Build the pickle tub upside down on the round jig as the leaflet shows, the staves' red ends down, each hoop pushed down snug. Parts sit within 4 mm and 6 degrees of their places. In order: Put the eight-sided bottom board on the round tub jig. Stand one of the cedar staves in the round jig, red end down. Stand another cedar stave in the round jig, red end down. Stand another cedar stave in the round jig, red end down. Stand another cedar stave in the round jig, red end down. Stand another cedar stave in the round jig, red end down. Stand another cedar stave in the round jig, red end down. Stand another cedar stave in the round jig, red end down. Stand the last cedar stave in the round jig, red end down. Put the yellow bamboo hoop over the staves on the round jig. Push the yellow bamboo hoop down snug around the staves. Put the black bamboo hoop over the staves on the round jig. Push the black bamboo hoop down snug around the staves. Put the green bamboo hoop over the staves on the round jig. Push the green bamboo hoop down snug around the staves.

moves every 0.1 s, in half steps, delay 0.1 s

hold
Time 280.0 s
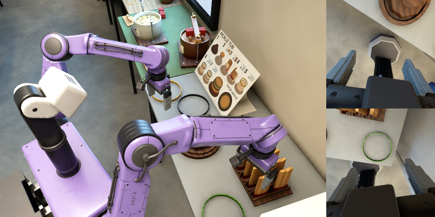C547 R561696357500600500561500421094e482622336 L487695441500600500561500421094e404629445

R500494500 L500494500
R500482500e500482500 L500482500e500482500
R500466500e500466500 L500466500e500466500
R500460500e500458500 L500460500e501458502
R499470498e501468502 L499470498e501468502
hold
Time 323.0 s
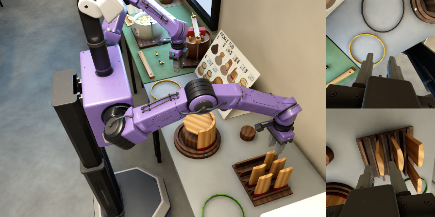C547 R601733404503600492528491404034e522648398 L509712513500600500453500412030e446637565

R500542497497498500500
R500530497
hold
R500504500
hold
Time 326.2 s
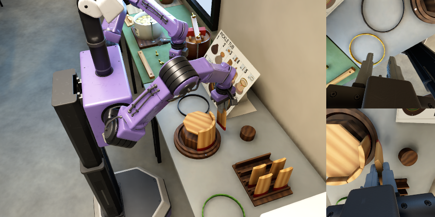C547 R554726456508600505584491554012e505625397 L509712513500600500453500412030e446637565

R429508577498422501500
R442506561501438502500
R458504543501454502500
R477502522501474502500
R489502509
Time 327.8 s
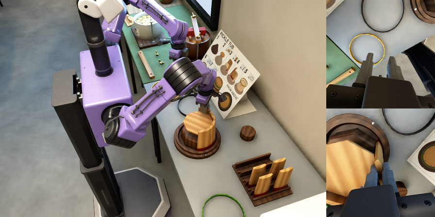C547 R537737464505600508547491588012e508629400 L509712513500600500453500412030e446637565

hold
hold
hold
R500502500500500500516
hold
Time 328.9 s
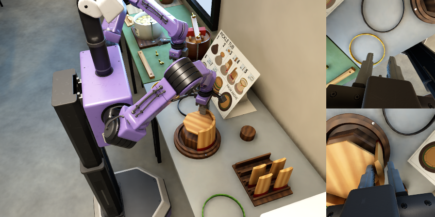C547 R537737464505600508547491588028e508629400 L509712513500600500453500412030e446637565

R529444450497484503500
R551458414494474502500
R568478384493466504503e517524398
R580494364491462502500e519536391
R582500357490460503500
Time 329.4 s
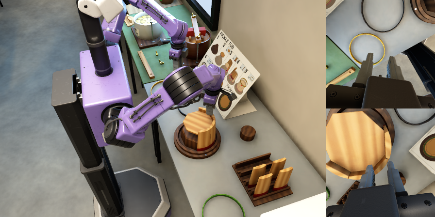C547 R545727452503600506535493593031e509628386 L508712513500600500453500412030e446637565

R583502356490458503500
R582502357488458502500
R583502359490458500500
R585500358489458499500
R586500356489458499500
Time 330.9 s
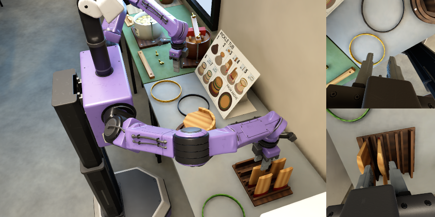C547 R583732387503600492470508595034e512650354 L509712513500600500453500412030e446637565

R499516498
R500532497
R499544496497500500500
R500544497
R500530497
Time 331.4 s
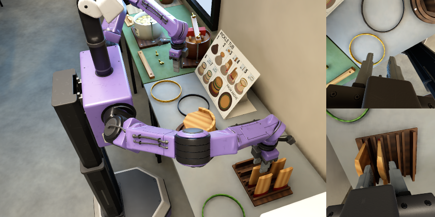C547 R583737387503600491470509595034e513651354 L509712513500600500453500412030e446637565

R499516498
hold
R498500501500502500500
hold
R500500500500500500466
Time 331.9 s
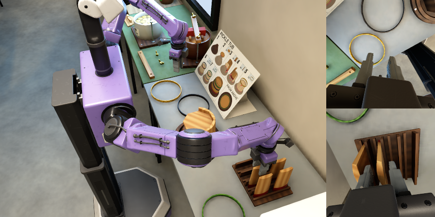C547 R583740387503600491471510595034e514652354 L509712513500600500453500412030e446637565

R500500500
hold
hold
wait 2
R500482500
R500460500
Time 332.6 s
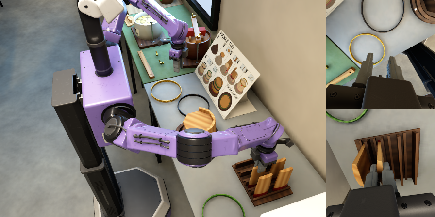C547 R583740387503600491470510595012e514652354 L509712513500600500453500412030e446637565

R500428500
R493410504500502500500
R464410516500512500500
R427428531498522501500
R389460548498534501500e448454478
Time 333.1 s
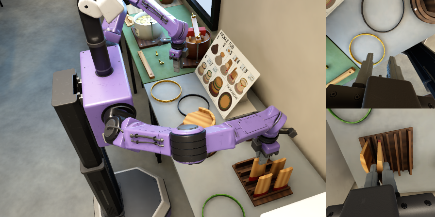C547 R580725388503600491474509596012e510646353 L509712513500600500453500412030e446637565

R364484558500542503500
R350502564501546502500
R346506565501546502500
R346510568501546502500
R348510571500548503500
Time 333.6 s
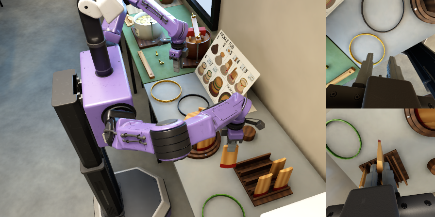C547 R552722401501600491504509600012e498636350 L509712513500600500453500412030e446637565

R359514577500548503500e474448537
R373516584501546502500
R395522589501542502500
R415524588501536502500
R439522577501528502500
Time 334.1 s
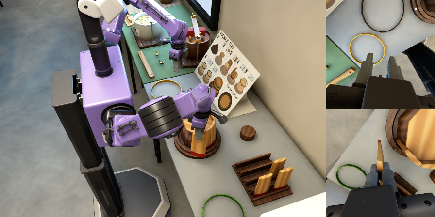C547 R524725418498600491536509593012e493625358 L509712513500600500453500412030e446637565

R457516558501520502500
R476510533
hold
R497502503
hold
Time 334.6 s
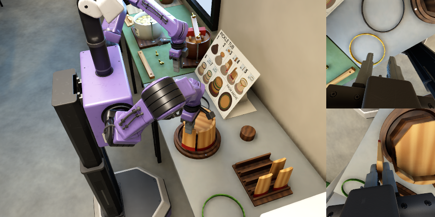C547 R517727427496600492546509588012e495621370 L509712513500600500453500412030e446637565

hold
R507512515
R514524527502502499500
R517538533
R517542530
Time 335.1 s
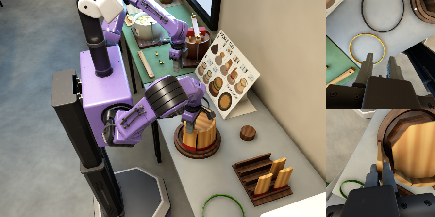C547 R518730430496600492547509588012e497621373 L509712513500600500453500412030e446637565

R511542520
R506536511
R500524503
hold
hold
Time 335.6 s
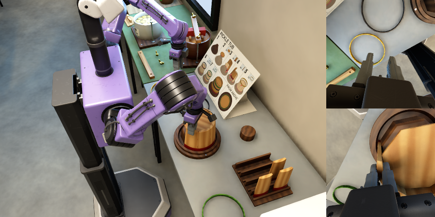C547 R520737433496600493547508588012e503624380 L509712513500600500453500412030e446637565

hold
R500502500
R500502500500500500516
hold
hold
hold
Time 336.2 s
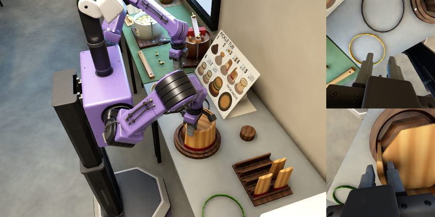C547 R520738433496600493547508588028e503624380 L509712513500600500453500412030e446637565

R500496500
R500482500
R503466497500498500500
R517448483500492500500
R539442465500486500500
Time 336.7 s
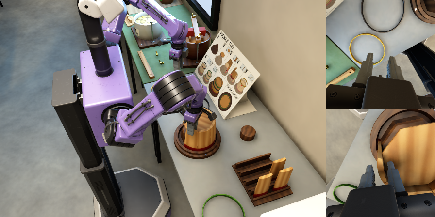C547 R521734433497600493547508588028e502623379 L509712513500600500453500412030e446637565

R573456437500476500500e494522417
R601478414500468500503
R616496399500460500500
R622502394498458501500
R622502394498458501500
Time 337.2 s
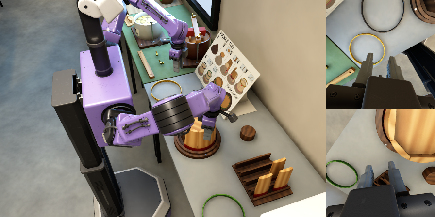C547 R538727418498600493527507596031e500628363 L509712513500600500453500412030e446637565

R621500395497458500500
R621500395499458498500
R622500394499458498500
R625502394499458498500
R622504397499458498503e527556483
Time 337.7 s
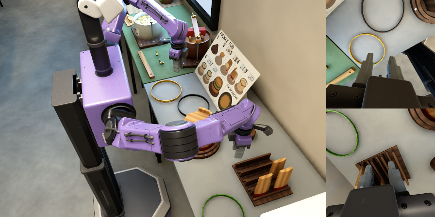C547 R564727396500600492496508600031e504640351 L509712513500600500453500412030e446637565

R611506406499462498500
R594512420499468498500
R567520442499478498500
R540528467499486498500
R520522486
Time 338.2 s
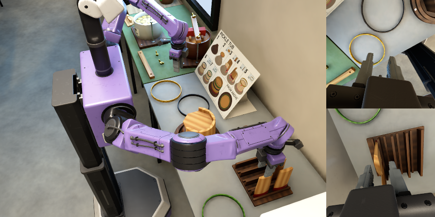C547 R585730378501600492473508596034e510650350 L509712513500600500453500412030e446637565

R507512496
hold
hold
R500516500500498497500
R500532497
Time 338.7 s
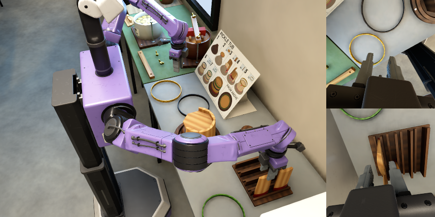C547 R586732377502600492471508595034e511652351 L509712513500600500453500412030e446637565

R502544496497498497500
R502542496
R500530497
hold
hold
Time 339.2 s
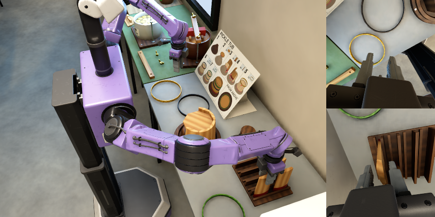C547 R587740376504600491470510595034e513654351 L509712513500600500453500412030e446637565

hold
R500500500500500500466
hold
hold
hold
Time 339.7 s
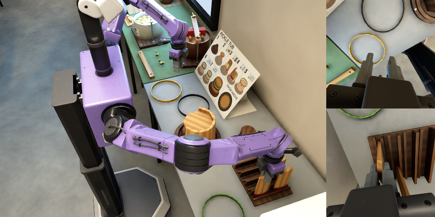C547 R587740376504600491470510595012e513655351 L509712513500600500453500412030e446637565

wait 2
R500482500
R500460500
R498426501
R491406505500502500500
R461408522500516500500e464460485
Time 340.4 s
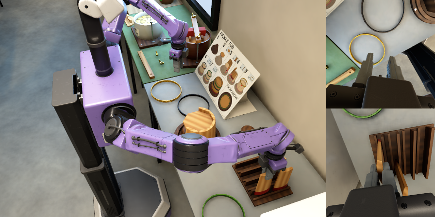C547 R587732376504600491470510595012e511653350 L509712513500600500453500412030e446637565

R424430540500534500500
R385462559500552500500
R361484568500562503500
R349500575500568503500
R346504578500570503500
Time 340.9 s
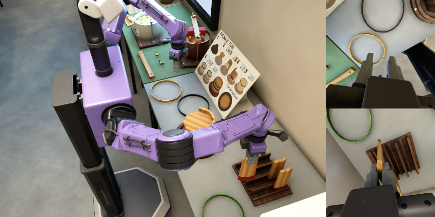C547 R567721386502600490500510600012e501643346 L509712513500600500453500412030e446637565

R345506579501570502500e450444508
R345506579501570502500e452444517
R343506577501570502500
R345508579501570502500
R351508584501570502500
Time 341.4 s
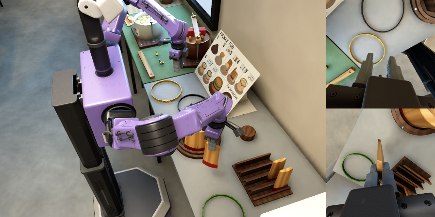C547 R535722403497600491549509587012e490630349 L509712513500600500453500412030e446637565

R362510590501570502500e485456554
R388514606501568502500e521478557
R415518617503564503500e552494566
R443520622503560503500e559490594
R464520620503554503500e546486610
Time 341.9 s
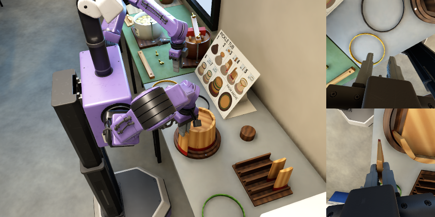C547 R510724424494600493584509553012e489621362 L508712513500600500453500412030e446637565

R476518600503542500500e529486601
R483514576503530500500
R489508543
R495504519503508500500
hold
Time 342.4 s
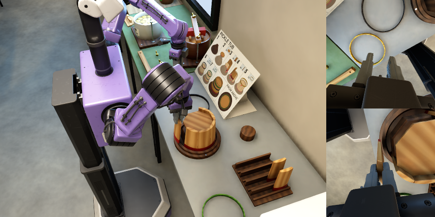C547 R505727441492600496595509530012e495618381 L509712513500600500453500412030e446637565

R500500500
hold
R501500502
R515510506
R530522509
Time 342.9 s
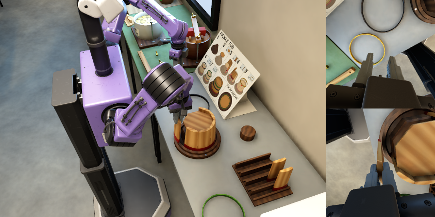C547 R505728442492600497595509530012e495618381 L509712513500600500453500412030e446637565

R536536509
R533544509
R522542505
R511536504
R503524500
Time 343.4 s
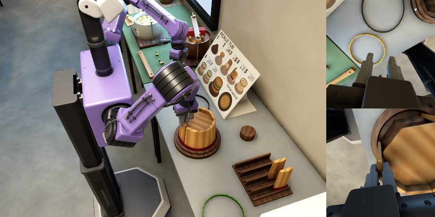C547 R512735443492600496595509530012e501622386 L509712513500600500453500412030e446637565

hold
hold
hold
hold
R500502500500502500516
hold
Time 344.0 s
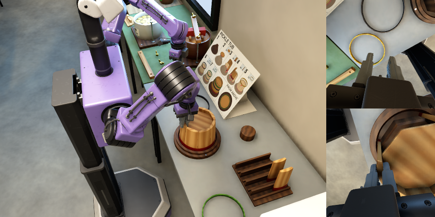C547 R512737443492600496595509530012e502623388 L509712513500600500453500412030e446637565

hold
hold
R500488500
R500472500
R512454493500492500500
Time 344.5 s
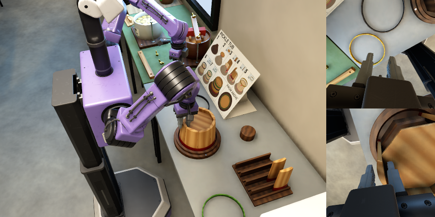C547 R512737443492600497595509529028e502623388 L509712513500600500453500412030e446637565

R536444478500482500500
R572448461500466500500
R608468442500448500500
R632488427498436501503e540556423
R644500420498430501500
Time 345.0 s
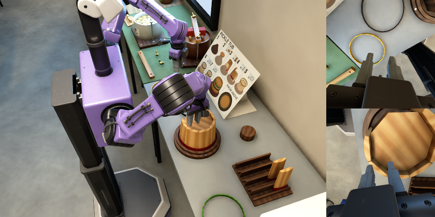C547 R525727437493600495587508549030e502624377 L508712513500600500453500412030e446637565

R648502419500430500500
R647502420499428498500
R647502420499428498500
R646502419499428498500
R647502420499428498500
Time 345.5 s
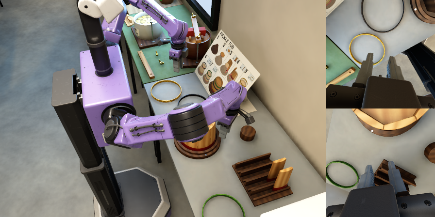C547 R556727420495600492550509586031e510638364 L509712513500600500453500412030e446637565

R648502419499428498500
R648500422500428497503e538568502
R648500422502428499500
R639502427502432499500
R626508433499438498500
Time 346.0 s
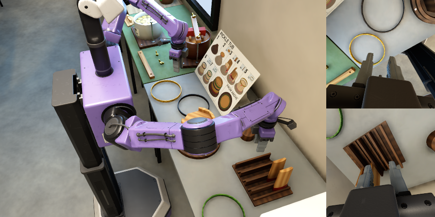C547 R588727403499600492499508600034e518651363 L509712513500600500453500412030e446637565

R597516448499452498500
R564526468500468497500
R535528486500482497500
hold
hold
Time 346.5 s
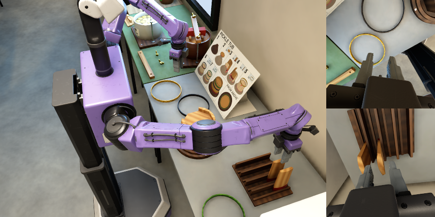C547 R604731394502600492472508596034e525663371 L509712513500600500453500412030e446637565

hold
hold
R500500500
R500502500
R499516498
R500532497499498498500
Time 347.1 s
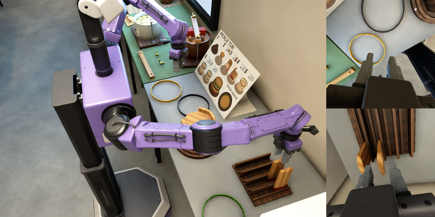C547 R604732394502600492471509595034e525663371 L509712513500600500453500412030e446637565

R499544496
R499544496
R499530496
hold
hold
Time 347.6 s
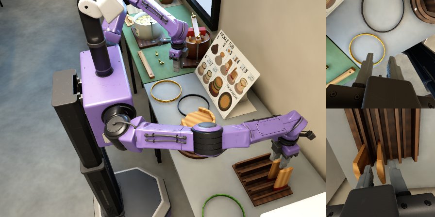C547 R604740393503600491470509595034e525666371 L509712513500600500453500412030e446637565

R500500500
R500500500500500500466
hold
hold
hold
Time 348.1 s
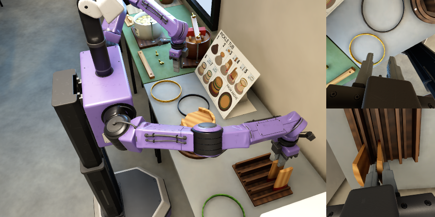C547 R604740393503600491470509595012e526666371 L509712513500600500453500412030e446637565

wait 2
R498482501
R498462501
R498430501
R495408504500502500500
R476398518500518500500e484450490
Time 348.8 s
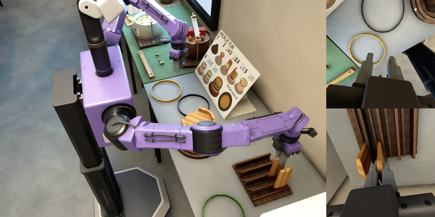C547 R604733393503600491470509595012e525664370 L509712513500600500453500412030e446637565

R451402535498536501500e474440485
R424418552498558501500e468432480
R404434563500572500500
R392446571501580502500
R389452573501582502500
